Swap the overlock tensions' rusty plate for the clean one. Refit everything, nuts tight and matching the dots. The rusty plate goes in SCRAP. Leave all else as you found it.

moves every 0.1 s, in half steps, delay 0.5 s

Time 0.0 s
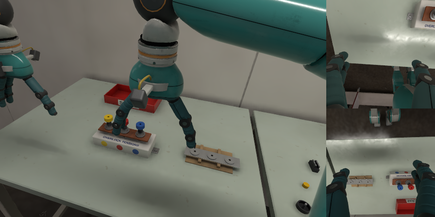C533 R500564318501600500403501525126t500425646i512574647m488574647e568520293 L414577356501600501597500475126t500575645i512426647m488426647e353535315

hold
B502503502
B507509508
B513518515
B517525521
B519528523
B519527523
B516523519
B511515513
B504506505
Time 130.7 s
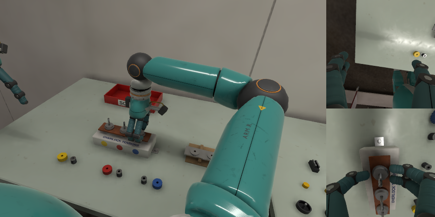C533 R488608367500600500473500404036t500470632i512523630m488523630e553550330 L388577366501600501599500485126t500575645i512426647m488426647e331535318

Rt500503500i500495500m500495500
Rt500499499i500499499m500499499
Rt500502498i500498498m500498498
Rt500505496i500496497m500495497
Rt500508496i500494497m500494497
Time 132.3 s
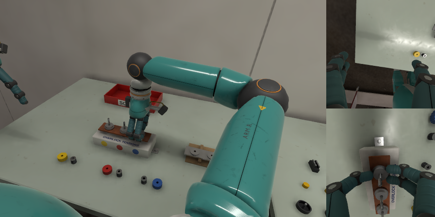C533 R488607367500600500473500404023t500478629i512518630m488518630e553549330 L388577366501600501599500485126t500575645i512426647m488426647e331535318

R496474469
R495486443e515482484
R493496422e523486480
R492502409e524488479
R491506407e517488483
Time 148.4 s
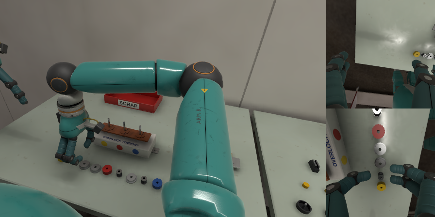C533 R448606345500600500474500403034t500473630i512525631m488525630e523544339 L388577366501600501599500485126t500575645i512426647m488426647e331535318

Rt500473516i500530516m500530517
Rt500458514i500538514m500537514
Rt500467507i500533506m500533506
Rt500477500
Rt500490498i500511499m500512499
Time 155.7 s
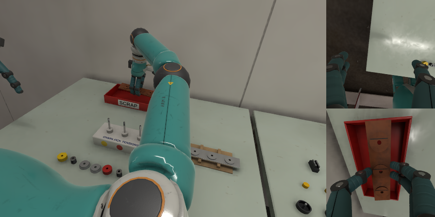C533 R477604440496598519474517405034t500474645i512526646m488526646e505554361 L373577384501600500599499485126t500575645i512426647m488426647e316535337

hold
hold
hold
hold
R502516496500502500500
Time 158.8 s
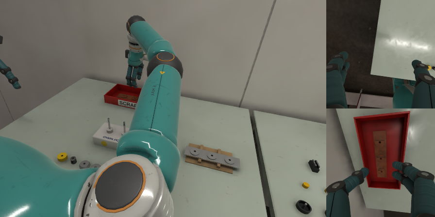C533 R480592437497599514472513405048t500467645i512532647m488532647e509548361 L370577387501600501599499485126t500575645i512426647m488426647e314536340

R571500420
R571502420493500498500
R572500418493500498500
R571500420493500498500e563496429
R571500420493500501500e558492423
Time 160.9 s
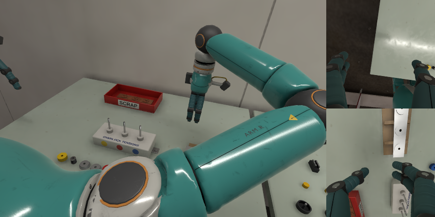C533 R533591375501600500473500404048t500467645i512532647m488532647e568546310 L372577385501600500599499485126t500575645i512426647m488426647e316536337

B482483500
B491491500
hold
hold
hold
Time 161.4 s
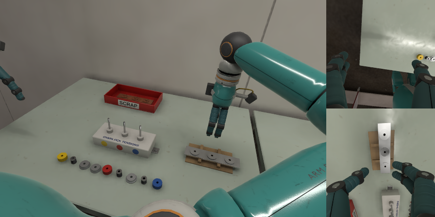C533 R546591357500600500472500404048t500467645i512532647m488532647e580546293 L385577368500600501599500485126t500575645i512426647m488426647e328536320

hold
hold
hold
hold
R500524500
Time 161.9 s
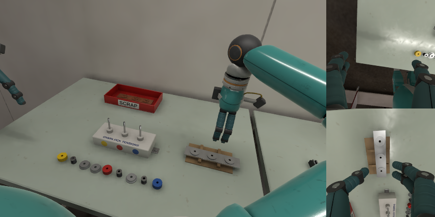C533 R548591355500600500472500404048t500467645i512532647m488532647e582546290 L386577366501600501599499485126t500575645i512426647m488426647e330536318

R500548500
R501568502
R500576503
R500568500
R500548500
R500524500
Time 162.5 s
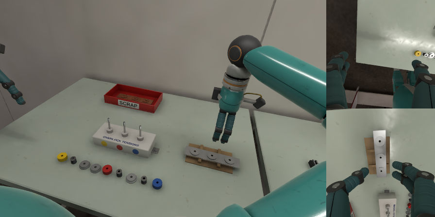C533 R548594355500600500472500404048t500467645i512532647m488532647e583547290 L386577365501600501599500485126t500575645i512426647m488426647e330536318

hold
R500500500
hold
R500502500t500501500m500499500
R497514500t500504499i500497499m500497499
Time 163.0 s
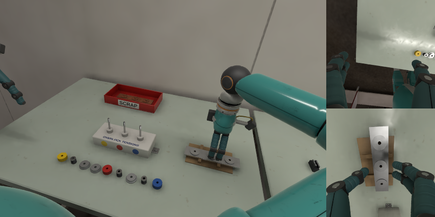C533 R548610355500600500472500404048t500467645i512532647m488532647e584551290 L387577365501600501599500485126t500575645i512426647m488426647e330536318

R494526500t500501500i500499500m500499500
R496528501t500503500i500497500m500497500
R496524501t500499500i500500501m500500501
R497514500
R500504500t500499500i500501500m500501500
hold
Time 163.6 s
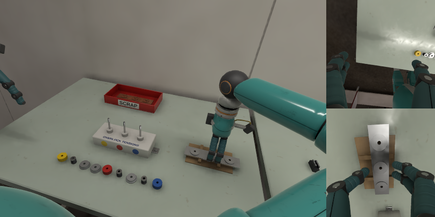C533 R547614355500600500472500404044t500469645i512530646m488530646e584552290 L386577365501600501599500485126t500575645i512426647m488426647e330536318

hold
Rt500504500i500495500m500495500
hold
Rt500504500i500495500m500495500
Rt500501500i500495500m500495500
Rt500510498i500492498m500492498
Rt500521493i500484495m500484495
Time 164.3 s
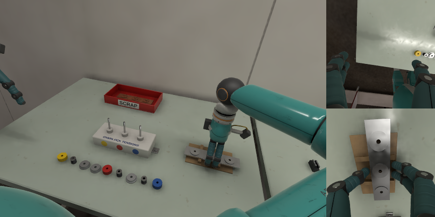C533 R547617355500600500473500404045t500469645i512530647m488530647e584553291 L386577365501600501599500485126t500575645i512426647m488426647e330536318

Rt500529488i500479492m500479492
Rt500526489i500481493m500480493
Rt500526490i500480494m500480493
Rt500524491i500481494
Rm500481494
Ri500482494
Rt500523492
R500486500
R500460500m500482494
R500430500e496474495
R499408498
R484404503
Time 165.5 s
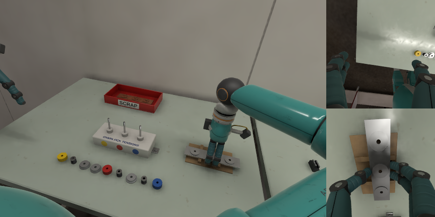C533 R547617355500600500473500404034t500474645i512525646m488525646e584553291 L387577365501600501599500485126t500575645i512426647m488426647e330536318

R460416509
R434440512
R414470517
R404490520e460490564
R401498520498500501500e456488562
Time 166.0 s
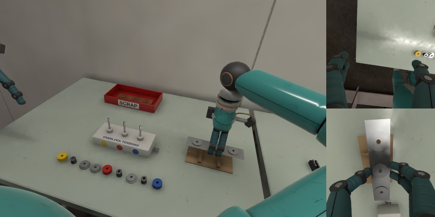C533 R547601355500600500472500404034t500473645i512525646m488525646e582548291 L387577365501600501599500485126t500575645i512426647m488426647e330536318

R401498520
R401498520
R402498519
R402498519
R401498520e431492555
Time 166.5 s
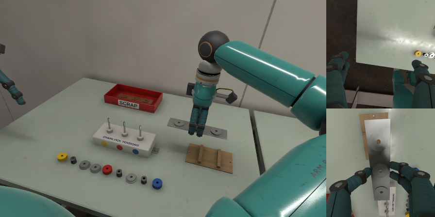C533 R528591359501600500472500404034t500473645i512525646m488525646e575545303 L387577365500600501599500485126t500575645i512426647m488426647e330536318

R401498520e426492552
R405498519e425490544
R412500518
R431508512
R457522508
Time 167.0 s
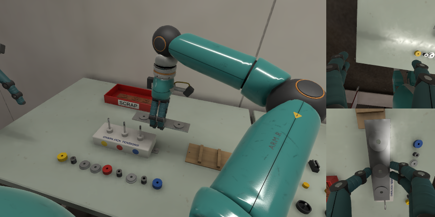C533 R501591365500600500472500404034t500473645i512525646m488525646e560544321 L387577365500600501599500485126t500575645i512426647m488426647e330536318

R480524504
R493512501
hold
hold
R502498499500498500500
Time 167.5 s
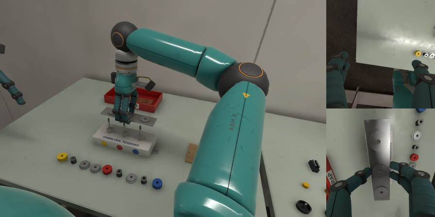C533 R477591370500600500472500404034t500473645i512525646m488525646e541543333 L386577365501600501599500485126t500575645i512426647m488426647e330536318

R503502500
R501506502500498500500
R500508500
R500510500
R500510500
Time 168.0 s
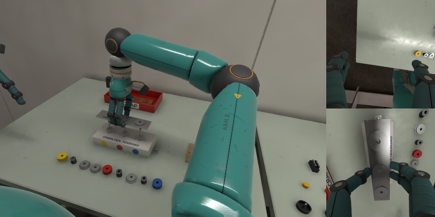C533 R474595371500600500473500404034t500473645i512525646m488525646e539545334 L386577365501600501599500485126t500575645i512426647m488426647e330536318

R500508500
R499508498
R500510500
R500510500
R500508500
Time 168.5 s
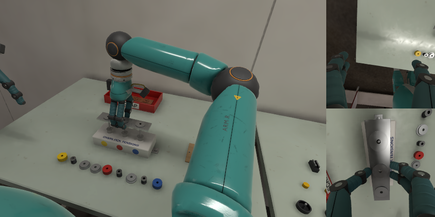C533 R475598371500600500474500404034t500473645i512525646m488525646e539546334 L386577365501600501599500485126t500575645i512426647m488426647e330536318

R500508500
R500510500
R500510500
R500510500
R500508500
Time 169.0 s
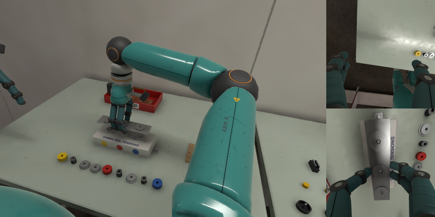C533 R474601371500600500474500404034t500473645i512525646m488525647e539548334 L387577365501600501599500485126t500575645i512426647m488426647e330536318

R500508500
R500510500
R500510500e500500500
R500510500e500500500
R500508500
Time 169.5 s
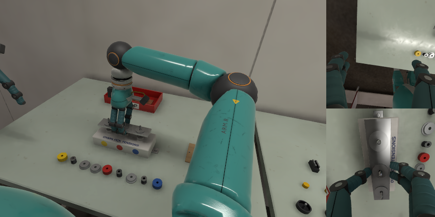C533 R475604371500600500474500404034t500473645i512525646m488525646e540550335 L387577365501600501599500485126t500575645i512426647m488426647e330536318

R500508500
R500508500t500522492i500483495
hold
hold
hold
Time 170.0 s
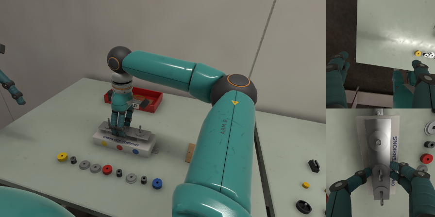C533 R474607371500600500474500403034t500473645i512525646m488525647e540550335 L386577365501600501599500485126t500575645i512426647m488426647e330536318

R500502500t500517495i500487496m500487496
R500502500500498500500t500506499i500495499m500495499
R500500500t500499500i500501500m500501500
R500498500t500498500i500502500m500502500
R500496500t500497500i500503500m500503500
R500492500t500496500i500504500m500504500
R500484500t500495500i500506500m500506500
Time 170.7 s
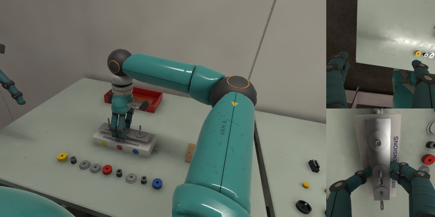C533 R475608371500600500474500403034t500473645i512525646m488525647e540551335 L387577365501600501599500485126t500575645i512426647m488426647e330536318

R500478500t500497500
R500470500t500498500i500503500
R500462500
R500452500e493470495
R502448499
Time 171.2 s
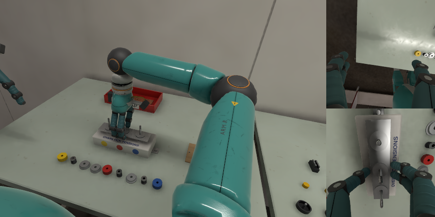C533 R474606371500600500475500403045t500468645i512530647m488530647e540551335 L386577365501600501599500485126t500575645i512426647m488426647e330536318

R500466497
R500490500
hold
hold
hold
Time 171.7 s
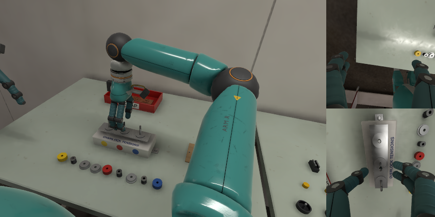C533 R475595371500600500475500403049t500466645i512533647m488533647e539545334 L386577365501600501599500485126t500575645i512426647m488426647e330536318

Rt500494502i500506501m500506501
Rt500480504i500520503m500519503
Rt500469502i500531502m500528502
Rt500466499i500531500m500535499
Rt500476497i500522497m500525497
Ri500514497
Rt500495498i500507498
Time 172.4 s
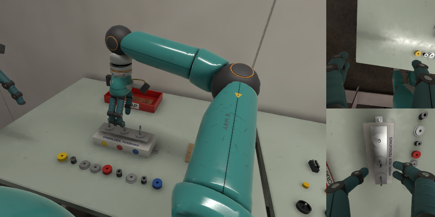C533 R475593371500600500475500403055t500463646i512535647m488535647e539544334 L386577365501600501599500485126t500575645i512426647m488426647e330536318

Rt500499499
R499500498t500503500i500496500m500497500
R491500489t500512500i500488500m500489500
R479500479m500489500
R467500468t500510499i500490499m500490499
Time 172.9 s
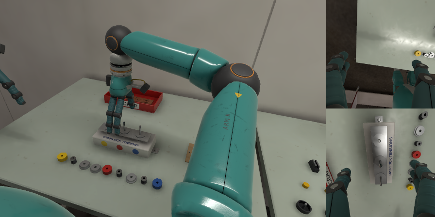C533 R474593371500600500475500403126t500426646i512572647m488573647e539544334 L386577365501600501599500485126t500575645i512426647m488426647e330536318

R459500459t500507499i500490499m500490499
R455500454t500506500i500489500m500489500
R454500453t500505500i500488500m500488500e473488505
R454500453t500506500i500488498m500488499e471484504
R454500453500502500500t500507500i500488494m500488495
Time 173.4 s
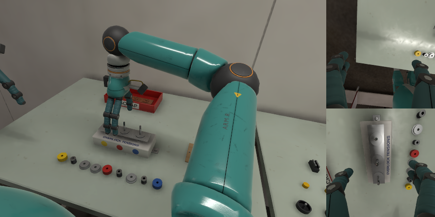C533 R471594368500600500474500403109t500436646i512562647m488563647e537544334 L387577365501600501599500485126t500575645i512426647m488426647e330536318

R454506453t500508500i500487488m500488489
R456514456t500509499i500487486m500487485
R463530463t500509496i500489490m500489489
R472546471t500509492i500492495m500491494
R483558483498502501500t500510489i500498498m500497498
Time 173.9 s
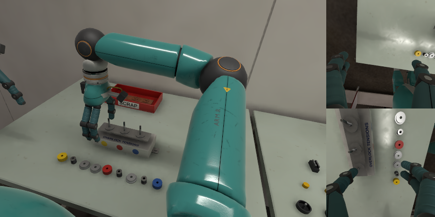C533 R460593357500600500475500403086t500444646i512547646m488548647e531541335 L386577365501600501599500485126t500575645i512426647m488426647e330536318

R492564494t500512487i500497499m500496499
R499562498t500510491e501528507
R502556499t500508495i500498500m500498500e501520504
R500542500t500498504i500498500m500498500e498518504
R500530500t500502502i500493498m500493498e498518504
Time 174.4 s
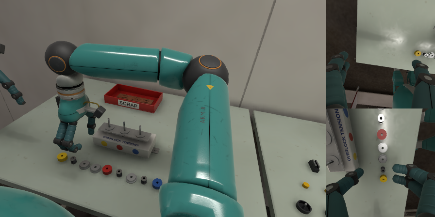C533 R449601345500600501474500404052t500459640i512528631m488528631e523545338 L386577365501600501599500485126t500575645i512426647m488426647e330536318

R501514502t500501499i500500501m500501500
Rt500502497i500497499m500498499
Rt500502498i500503501m500503501
Rt500502499
R500502500t500504500i500500501m500500501
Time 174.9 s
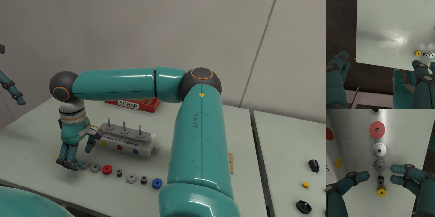C533 R448616345499600500473500404038t500470632i512525630m488525631e523551340 L386577365501600501599500485126t500575645i512426647m488426647e330536318

R500512500t500503499i500498500m500498500
R499524498t500502500i500498500m500498500
R499526498t500503499i500498499m500498499
R502522499t500501500i500501500m500499500
R502512499i500501500m500501500
R500504500i500501500m500501500
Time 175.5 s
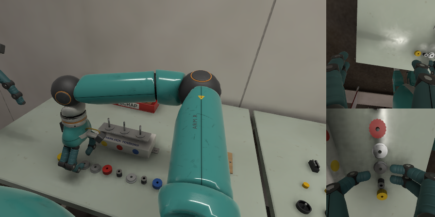C533 R448617345499600500473500404033t500474630i512524631m488524631e523552340 L386577365501600501599500485126t500575645i512426647m488426647e330536318

hold
hold
Rt500504500i500496500m500496500
Rt500505500i500495500
Rm500495500
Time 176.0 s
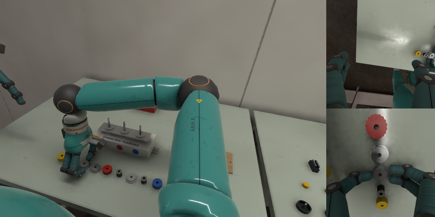C533 R448623345499600500473500404030t500476629i512523630m488523630e523555341 L386577365501600501599500485126t500575645i512426647m488426647e330536318

Rt500503500i500495500m500495500
Rt500499500i500499500m500499500
Rt500503497i500497498m500497498
Rt500507496i500494497m500495497
Rt500508495i500494497m500494497
Rt500509496i500492497m500492497
hold
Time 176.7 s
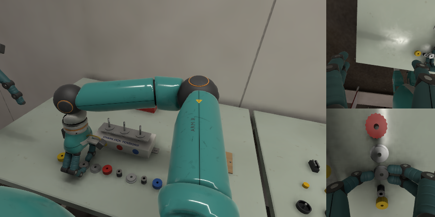C533 R448623345499600500473500404023t500479630i512519631m488519631e523555341 L386577365501600501599500485126t500575645i512426647m488426647e330536318

hold
R500472500
R500440500
R500416500
R501404504e499444487
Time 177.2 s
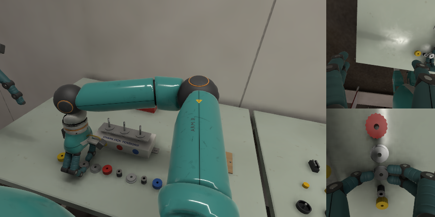C533 R448623345499600500473500404023t500479629i512519631m488519630e523555341 L386577365501600501599500485126t500575645i512426647m488426647e330536318

R511406525
R522424550
R533456575
R538482592
R539498593e504508502
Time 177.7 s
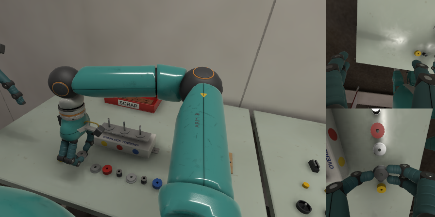C533 R448606345499600500473500404023t500479630i512519631m488519631e523546339 L386577365501600501599500485126t500575645i512426647m488426647e330535318

R537502585e501506502
R527510561e500508503
R516518537
R506514516
hold
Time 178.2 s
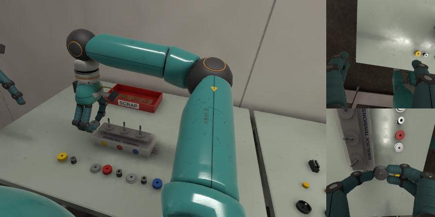C533 R456595362499600499473499404023t500479630i512519631m488519631e526543337 L387577365501600501599500485126t500575645i512426647m488426647e330535318

hold
hold
R500500500
R500502503
R500506503
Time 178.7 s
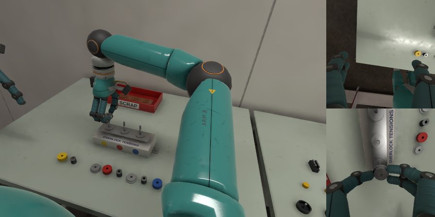C533 R461597374500600500473500404023t500479630i512519631m488519631e526545338 L386577365501600501599500485126t500575645i512426647m488426647e330536318

R501510502
R500510500
R500510500
R500510500
R500510500
R500510500
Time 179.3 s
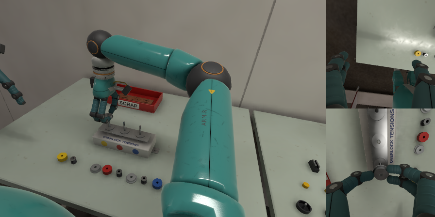C533 R461598375500600500473500404023t500479630i512519631m488519631e526546338 L386577365501600501599500485126t500575645i512426647m488426647e330536318

R500510500
R500510500
R500510500
R500510500
R500510500
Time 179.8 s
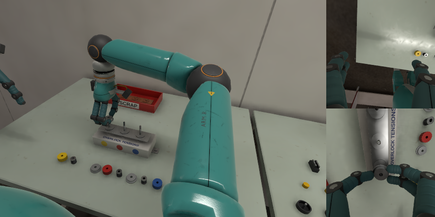C533 R461601375500600500473500404023t500479630i512519631m488519631e527548338 L386577365501600501599500485126t500575645i512426647m488426647e330536318

R500510500
R500510500
R500510500
R500510500
R500510500
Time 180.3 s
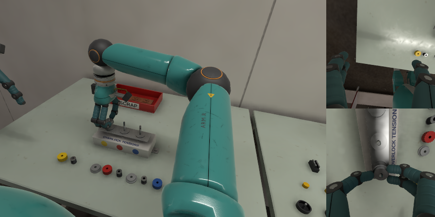C533 R461604375500600500473500404023t500479630i512519631m488519631e527549339 L386577365501600501599500485126t500575645i512426647m488426647e330536318

R500510500
R500510500
hold
R500502500
hold
